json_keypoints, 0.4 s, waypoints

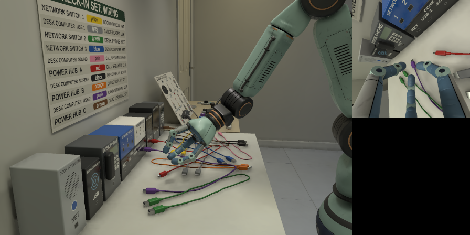R 478 53 91, 73 39 -56, -50 -26 -83, 27, tips 0 -22 147, 19 11 147, -19 11 147. Base. Camera 317 822 381, 18 -96 -22, -98 -18 -1
{"arm": {"points": [390.7, 6.9, 158.4, 490.1, 59.5, 110.2, 466.4, 47.4, 71.3], "thumb": [0.0, -21.6, 146.9], "index": [18.8, 10.7, 146.8], "middle": [-18.5, 10.7, 146.5]}, "base": [0.0, 0.0, 0.000]}

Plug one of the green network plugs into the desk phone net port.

{"arm": {"points": [386.2, 83.7, 135.0, 476.0, 148.6, 83.2, 453.2, 132.8, 45.3], "index": [18.8, 10.6, 146.9], "middle": [-18.1, 10.4, 146.3]}, "base": [-0.1, 0.0, 0.000]}
